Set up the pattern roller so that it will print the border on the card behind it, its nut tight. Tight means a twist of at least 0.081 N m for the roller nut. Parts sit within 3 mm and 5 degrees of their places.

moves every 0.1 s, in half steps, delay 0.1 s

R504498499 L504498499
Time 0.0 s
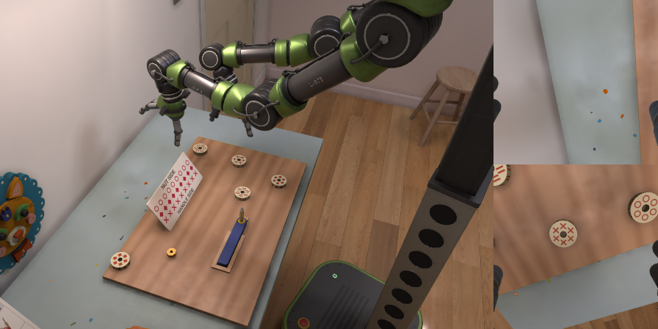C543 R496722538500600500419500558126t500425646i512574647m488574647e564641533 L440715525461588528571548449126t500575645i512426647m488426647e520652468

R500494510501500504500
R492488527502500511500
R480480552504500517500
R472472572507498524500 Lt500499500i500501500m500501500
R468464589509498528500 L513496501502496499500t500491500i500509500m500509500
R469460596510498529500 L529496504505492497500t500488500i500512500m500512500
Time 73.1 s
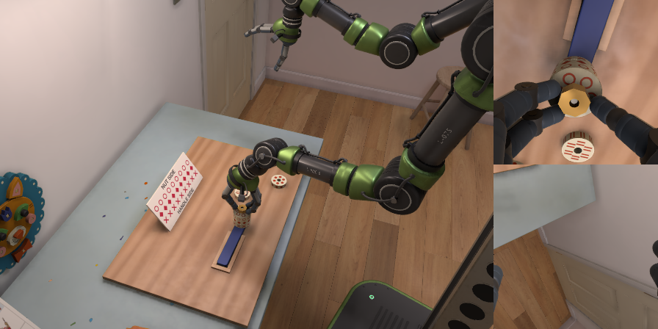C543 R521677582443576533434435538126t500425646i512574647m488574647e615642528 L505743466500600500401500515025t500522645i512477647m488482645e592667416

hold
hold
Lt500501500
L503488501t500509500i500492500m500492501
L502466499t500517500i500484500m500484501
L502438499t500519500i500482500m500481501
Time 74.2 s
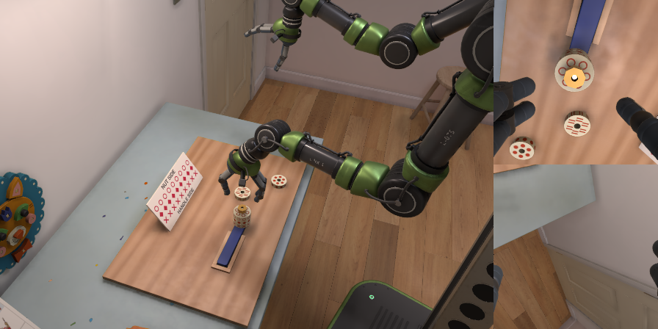C543 R521677582443576533434435538126t500425646i512574647m488574647e615642528 L506725466499600501401499515072t500545646i512457647m488456647e595667414

hold
hold
hold
hold
hold
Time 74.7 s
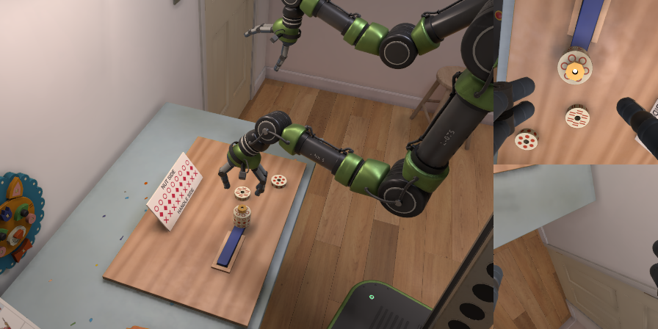C543 R521677582443576533434435538126t500425646i512574647m488574647e615642528 L506722466500600500401500515072t500545646i512457647m488456647e595667414

hold
hold
hold
hold
hold
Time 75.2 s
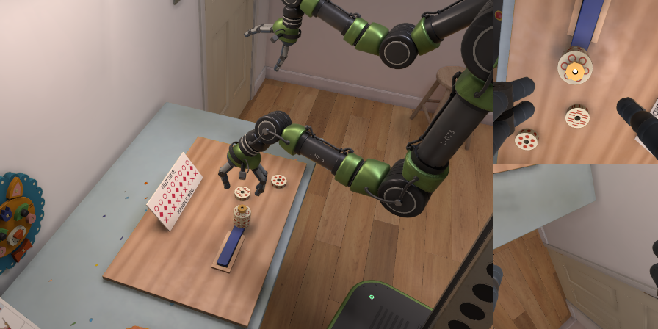C543 R521677582443576533434435538126t500425646i512574647m488574647e615642528 L506722466500600500401500515072t500545646i512457647m488456647e595667414

done
